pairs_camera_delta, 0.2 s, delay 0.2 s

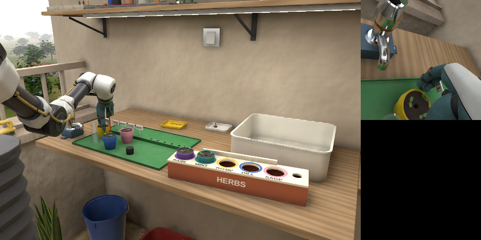R -343 22 1269, 1 95 31, -35 -29 89, 64, tips 15 7 124, 24 87 126, 7 86 126, -10 40 66, -21 39 59. Base. Camera 479, -1 -95 -31

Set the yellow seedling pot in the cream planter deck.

position x=+0 y=+3 z=+1 grip=-9 thumb thumb_x=+0 thumb_y=+1 thumb_z=+0 index index_x=+0 index_y=-6 index_z=+0 middle middle_x=+0 middle_y=-9 middle_z=+0 ring ring_x=+0 ring_y=+0 ring_z=+0 little little_x=+0 little_y=+0 little_z=+0 | base forward=+0 left=+0 turn_left=+0.0
